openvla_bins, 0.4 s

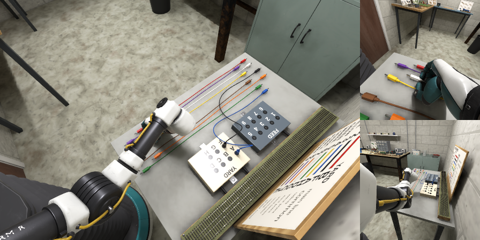R -131 74 762, -32 68 66, -62 -68 40, 5, tips 19 32 106, 18 61 107, 7 43 74, -10 40 66, -21 39 59. Base. Camera 694, -5 -47 -88

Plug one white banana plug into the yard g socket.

128 128 128 128 128 128 0 128 132 128 128 124 129 128 128 128 127 128 128 128 128 128 128 128 128
